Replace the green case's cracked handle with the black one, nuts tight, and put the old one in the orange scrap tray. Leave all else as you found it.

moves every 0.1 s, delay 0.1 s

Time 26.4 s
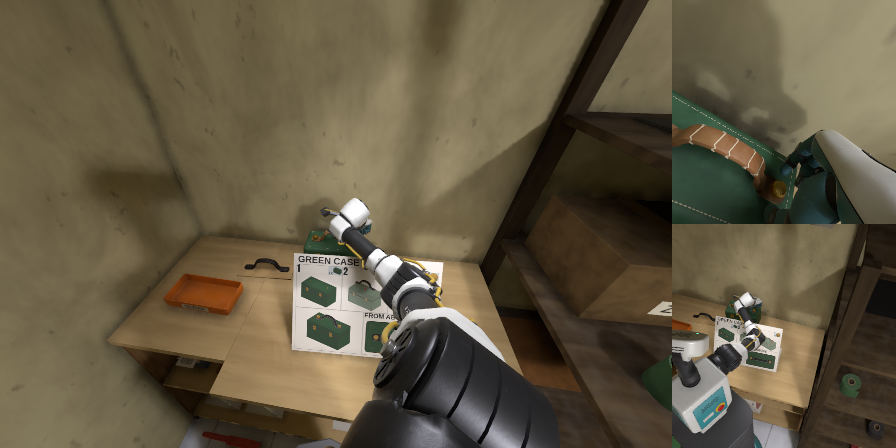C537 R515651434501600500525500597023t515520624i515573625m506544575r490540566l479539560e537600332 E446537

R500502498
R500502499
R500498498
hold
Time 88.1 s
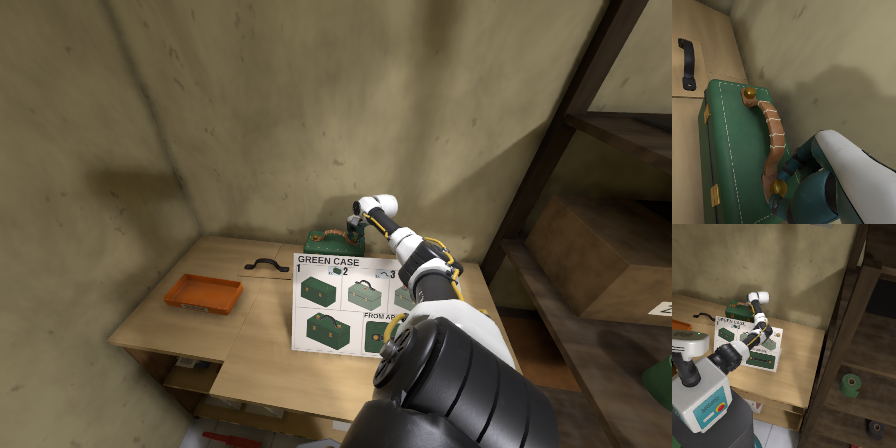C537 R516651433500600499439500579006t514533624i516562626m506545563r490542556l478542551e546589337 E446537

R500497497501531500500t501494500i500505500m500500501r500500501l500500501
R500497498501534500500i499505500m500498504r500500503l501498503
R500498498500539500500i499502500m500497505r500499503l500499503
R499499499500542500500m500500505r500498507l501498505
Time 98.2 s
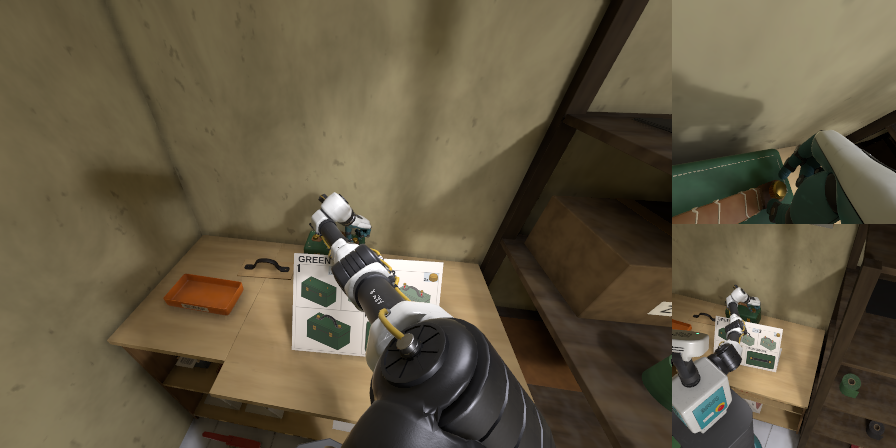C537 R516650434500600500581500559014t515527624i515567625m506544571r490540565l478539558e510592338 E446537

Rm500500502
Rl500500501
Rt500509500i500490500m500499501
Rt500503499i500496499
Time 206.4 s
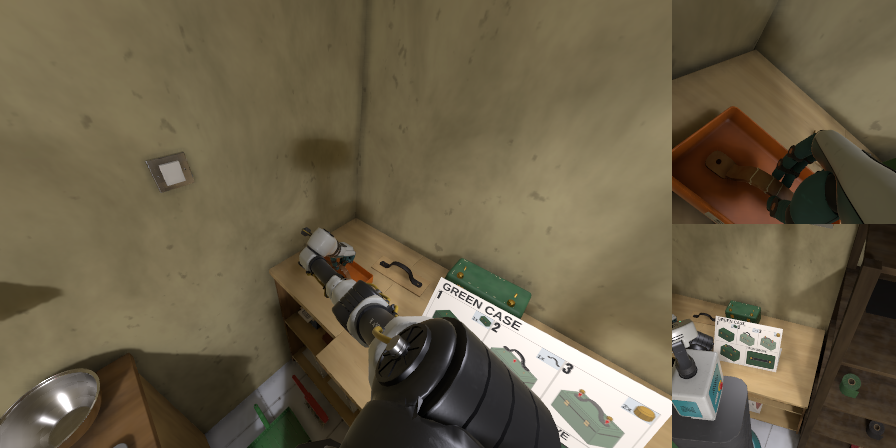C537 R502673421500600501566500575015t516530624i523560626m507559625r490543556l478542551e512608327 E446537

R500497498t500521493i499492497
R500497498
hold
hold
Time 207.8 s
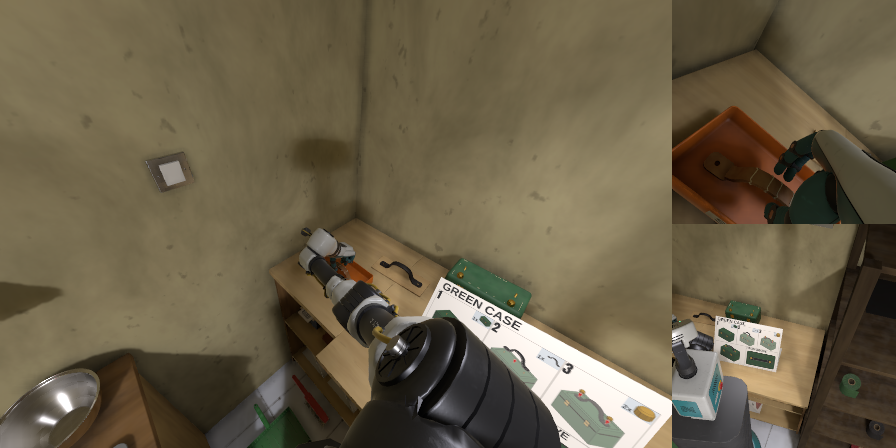C537 R502672421500600500566500575036t516520625i524571626m507571626r490542557l478540552e512608326 E446537

R523472498m499501500r500497504l500499505
R539481498t500501500m499500500r500498504
R552489498499501500500l500500503
R555493498
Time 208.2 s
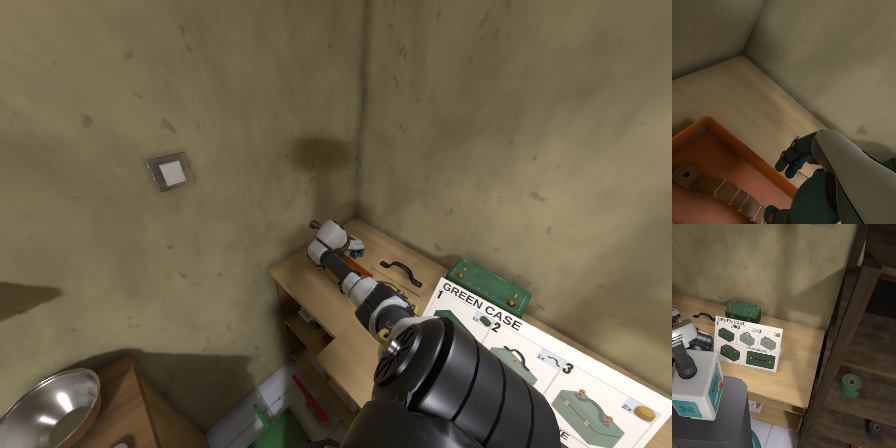C537 R512664421500600501566499575039t515520624i524573625m506574626r490539563l478539558e524609327 E446537

R556496498r500501501l501500502
R555496498r500501501
R556495498r500501501
R555495497
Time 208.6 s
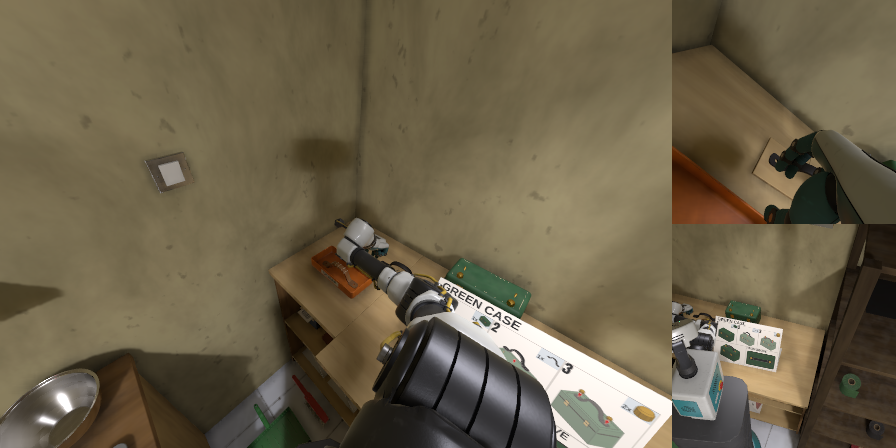C537 R533663421500600500567500574038t515520624i524573625m506574626r490540565l479539560e544605327 E446537

R554496497
R551496498
R544496498500501500500
R536496498
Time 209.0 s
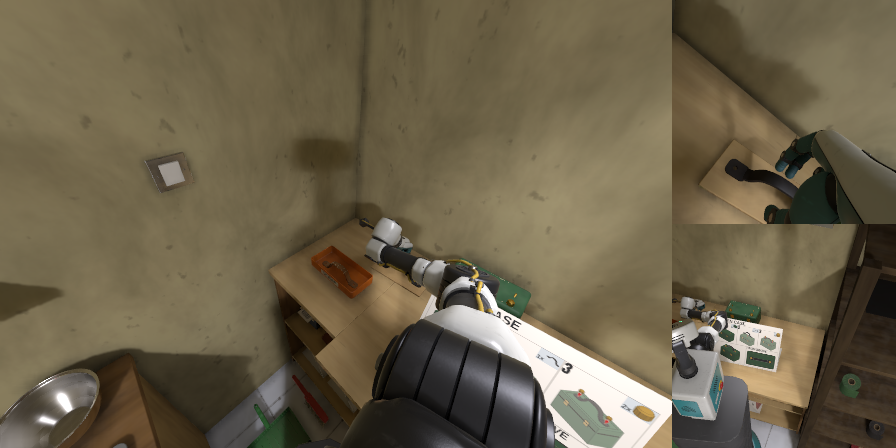C537 R553662421500600500567500574038t515520624i524573625m506574626r490540566l479539560e561594327 E446537

R521497498
hold
hold
hold
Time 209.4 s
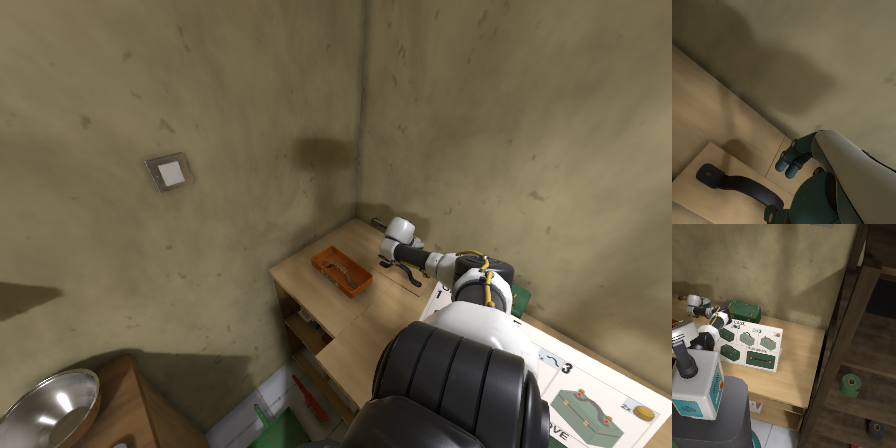C537 R561662422500600500567500574038t515520624i524573625m506574626r490540566l479539560e566587327 E446537

hold
hold
R499498498
hold
hold
R499497498
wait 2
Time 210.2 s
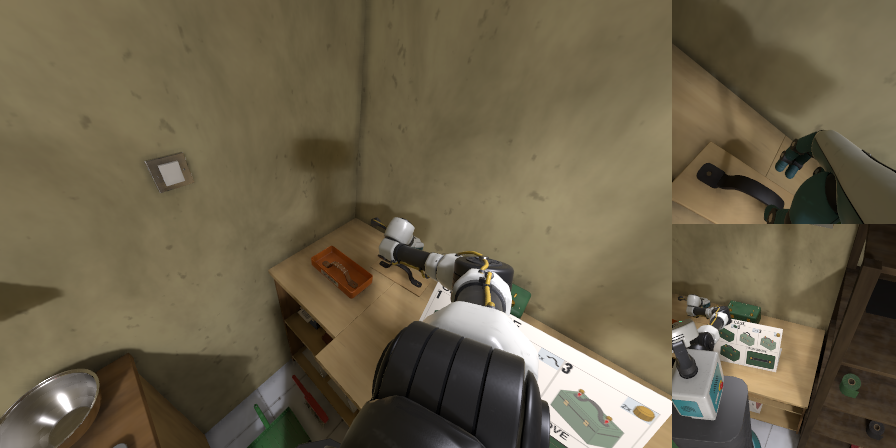C537 R561662421500600500567500574038t515520624i524573625m506574626r490540566l479539560e566588327 E446537

R499510499
R498521499
R497526498
R497518498
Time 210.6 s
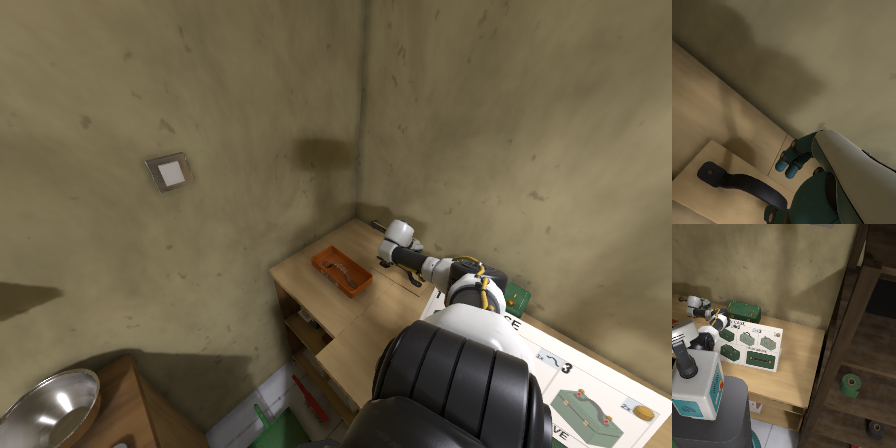C537 R561666422500600500568500574038t515520624i524573625m506574626r490540566l479539560e562593326 E446537

R498509498
R499502498
hold
hold
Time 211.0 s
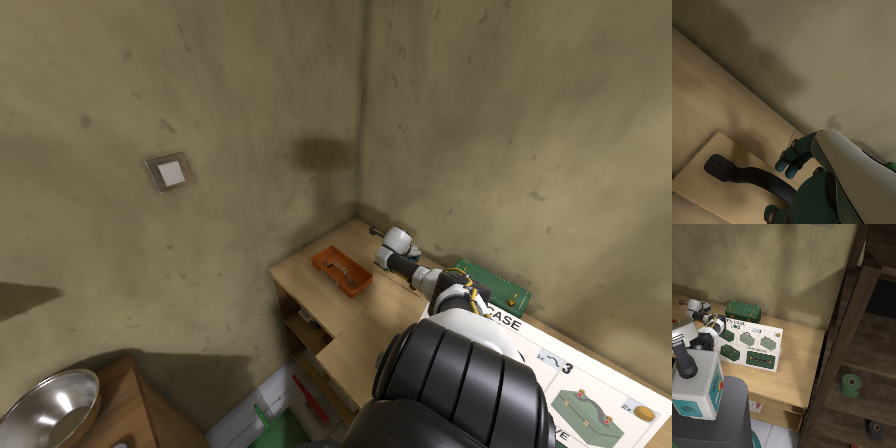C537 R560672421500600500567500574038t515520624i524573625m506574626r490540566l479539560e558598325 E446537

hold
hold
R500497499
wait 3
Rt500506500i500494500m500494500
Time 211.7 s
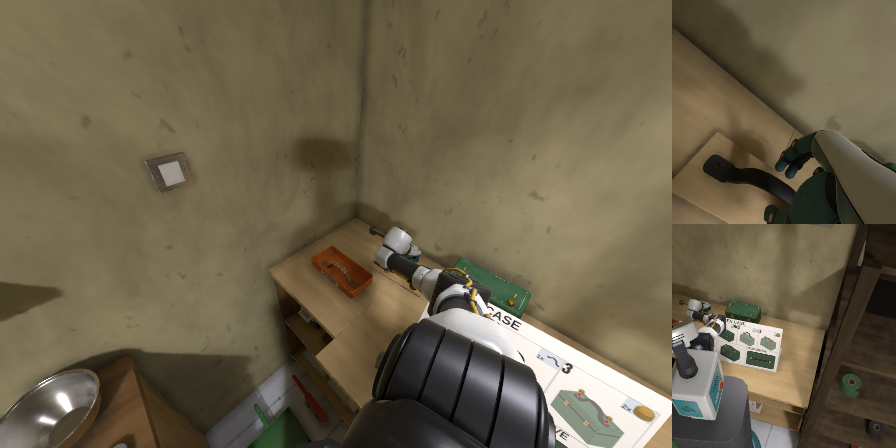C537 R560672422500600500567500574038t515520624i524573625m506574626r490540566l479539560e558598326 E446537

Rt500512500i500488500m500487500
Rt500512500i500487500m500487500
Rt500512500i500489500m500489500
Rt500504499i499498499m500498499l500500499
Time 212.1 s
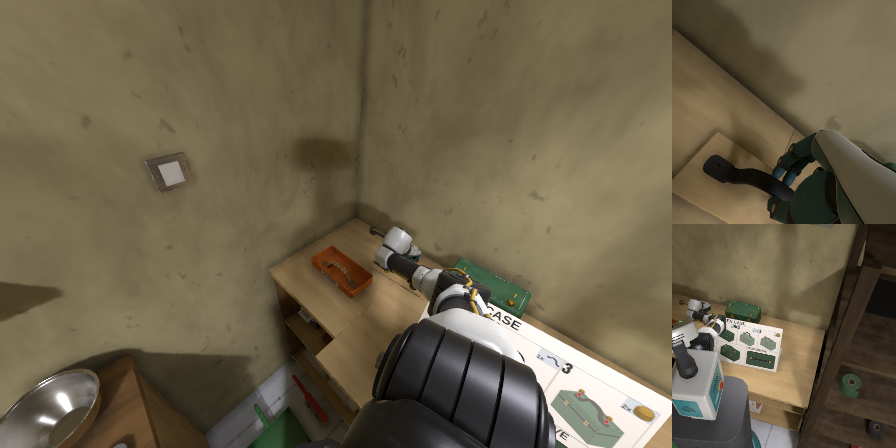C537 R560672422500600500567500574018t515530625i524562626m506562626r490540566l479539560e558598326 E446537

Rt501511496i499496498m500496497r500500498l500500498
R499499498t502518493i498493497m500493495r500500497l501500497
Rt502519493i499491497m500492496
Rt502519494i498489497m499490496r500500497l501500497
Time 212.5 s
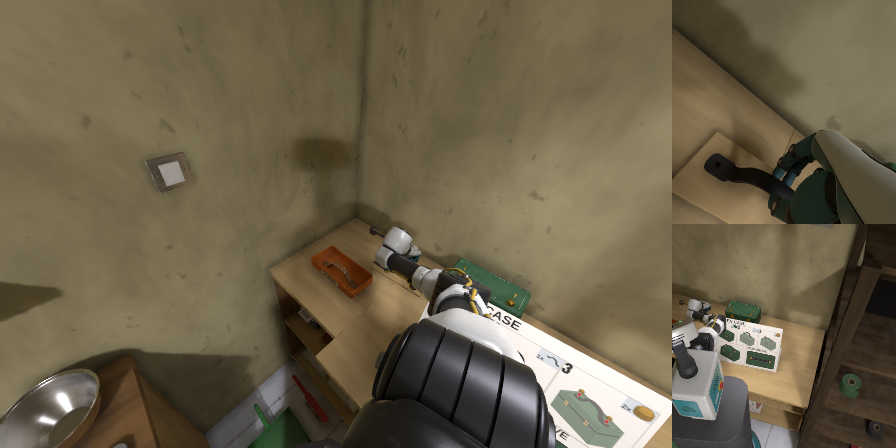C537 R560672422500600500567500574015t515532624i524562625m507562625r490540563l479539558e558598326 E446537

Rr500500497
Rl500500497
R500498498r500500497
hold
Rr499501497l500501498
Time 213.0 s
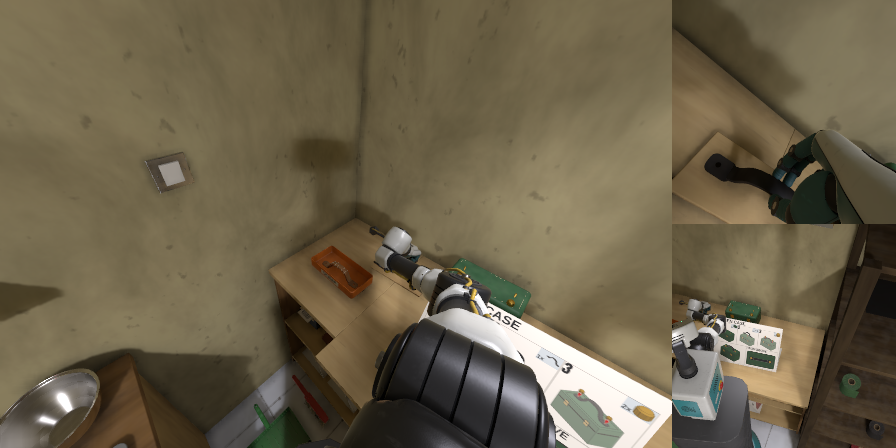C537 R560672422500600500567500574015t515532624i523561626m506561625r491540560l479539554e558598326 E446537

hold
R499495498
R499488499
R496479500500499500500t501519493r500501499l500501499
R490471501501497500500
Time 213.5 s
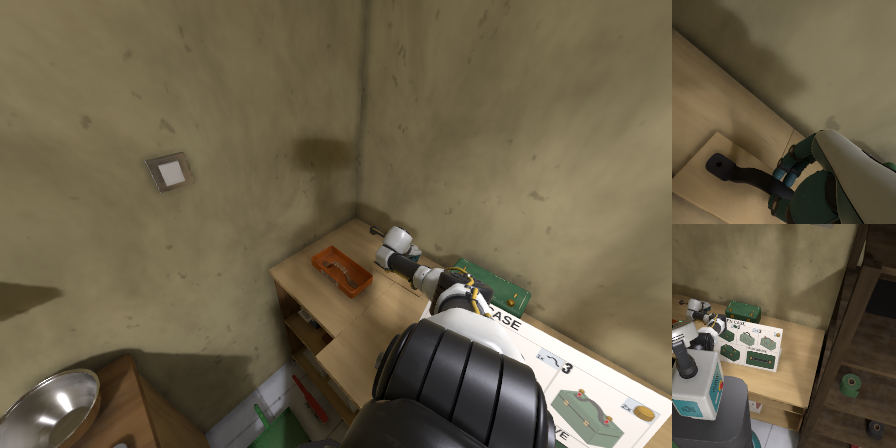C537 R560671421500600500567500574015t515532624i523561626m506561625r490541557l479540552e559597326 E446537

R479468502500493500500
R468467505500488500500r500502499l500501499
R459466507500485500500
R456466508500484500500
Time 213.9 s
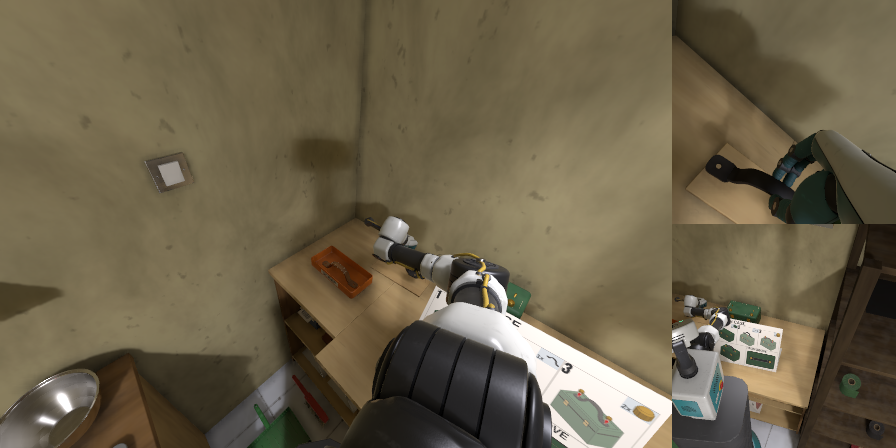C537 R553660423500600500561500579015t515532624i523561626m506561625r490542556l478541551e564588328 E446537

R455464508500483500500
R457462508500483500500
R460461507500483500500
R462460507500484500500
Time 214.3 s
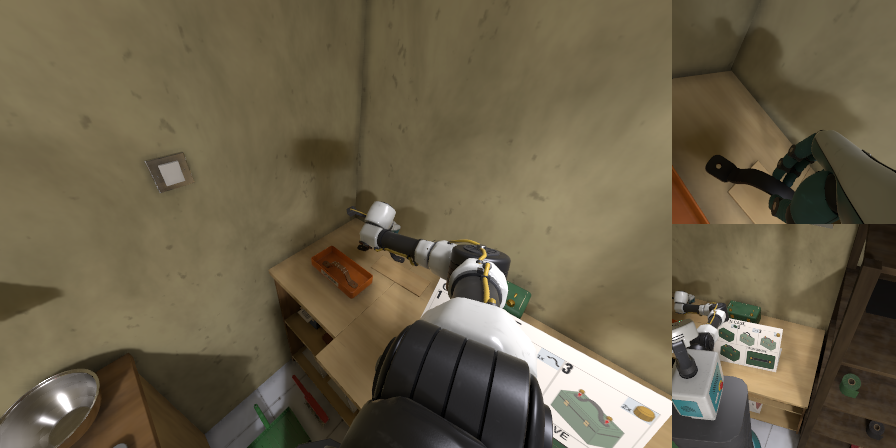C537 R537647426500600500542499591015t515532624i523561626m506561625r490543556l478542551e564583331 E446537

R467464505500485500500
R471469505500487500500
R480478503500491500500
R490488500500496501500
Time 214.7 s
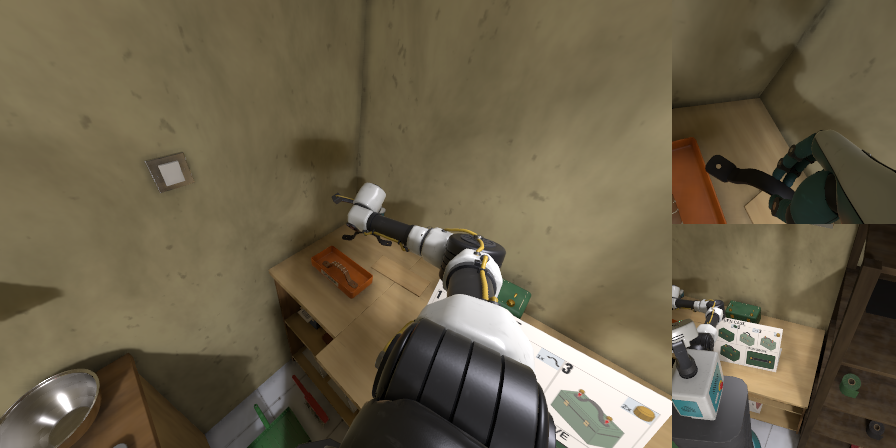C537 R523633429501600501522499597015t515532624i523561626m506561625r490543556l478542551e561580334 E446537

R497495499
hold
R500499498500500500500
R500498498
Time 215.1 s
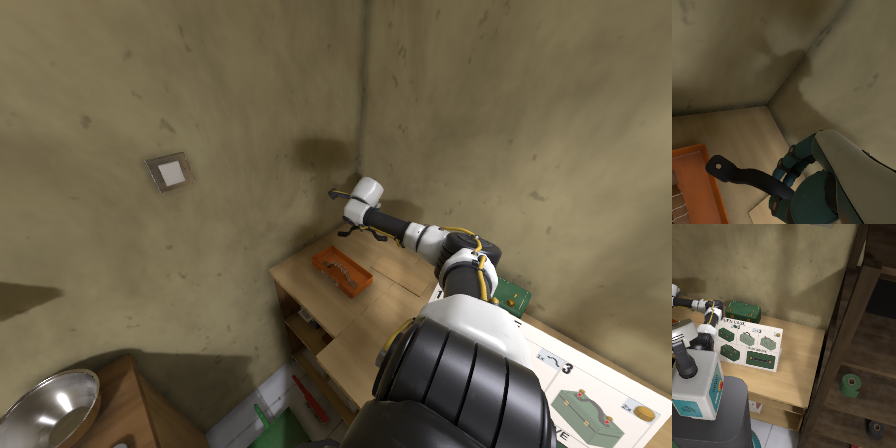C537 R521631429500600500519500598015t515532624i523561626m506561625r490543556l478542551e560581335 E446537

B500500499
B500500493
B500500481
B500500467
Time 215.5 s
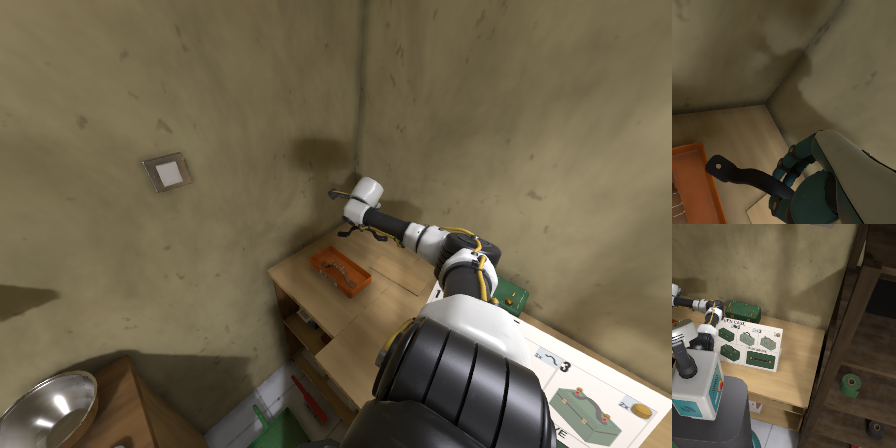C537 R521631429500600500519500598015t515532624i523561626m506561625r490543556l478542551e559581335 E446537

B500500454
B499499443
B499499434
B499499427
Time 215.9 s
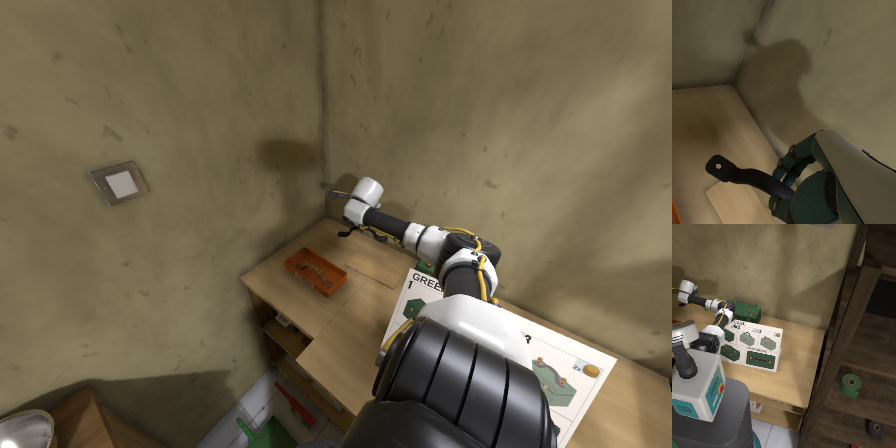C537 R521631429500600500519500598015t515532624i523561626m506561625r490543556l478542551e558581336 E446537

B500500423
B499500424
B499500425
Ri499490496m500492497 B499499431
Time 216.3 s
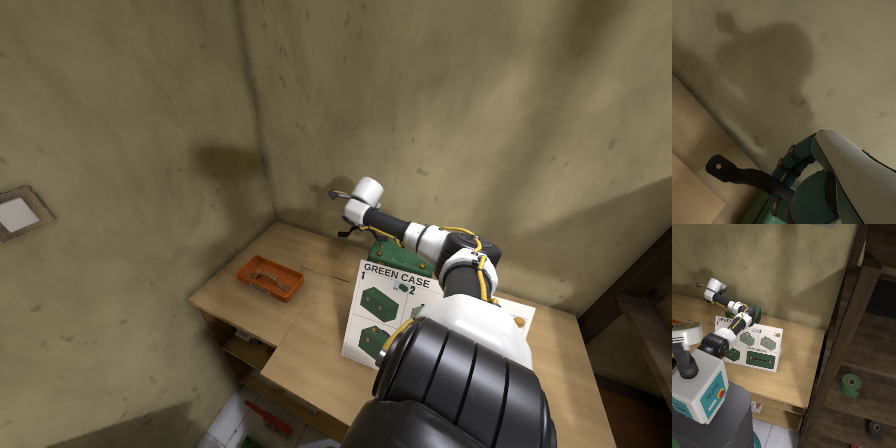C537 R521631429500600500519500598015t515532624i523561626m506561625r490543556l478542551e557581336 E446537

B500499438
B500500449
B500500460
B500500475
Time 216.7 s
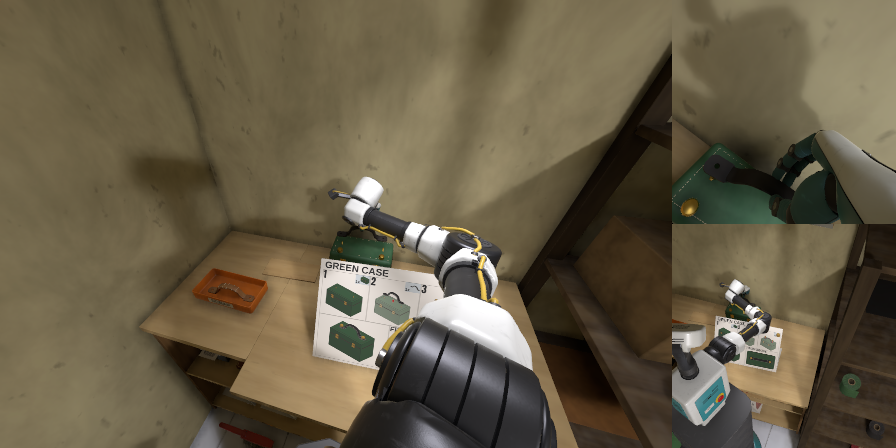C537 R521631429500600500519500598015t514532624i524561625m506561625r490543556l478542551e558581336 E446537

B500500488
hold
hold
R491501500499501497500 B500500500
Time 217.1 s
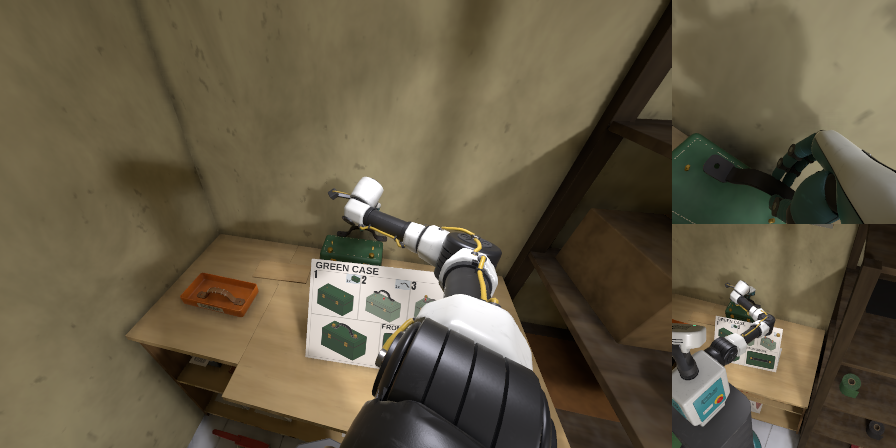C537 R521631429500600500519500598015t514532624i524561625m506561625r490543556l478542551e560581335 E446537

R482504500497501494500
R474507499496501493500
R475507499497501493500
R480507499498501494500
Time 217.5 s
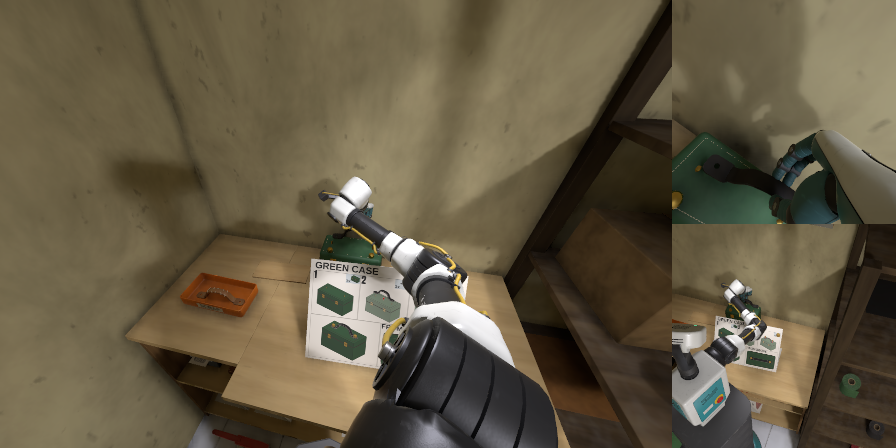C537 R515633430506600497520502598015t514532624i524561625m506561625r490543556l478542551e547592335 E446537

R489507498
R496505498
R501502498500500500500
hold
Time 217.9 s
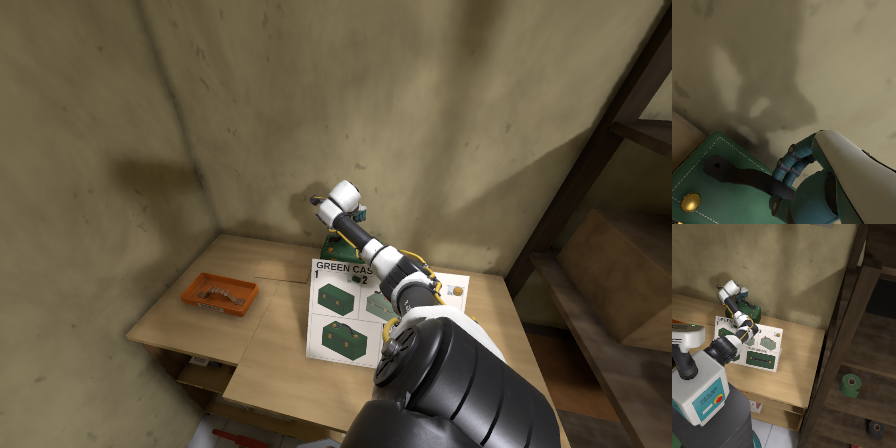C537 R511636429511599495521502598015t514532624i524561625m506561625r490543556l478542551e537598334 E446537

hold
hold
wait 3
R500499499t503519494
R500500499
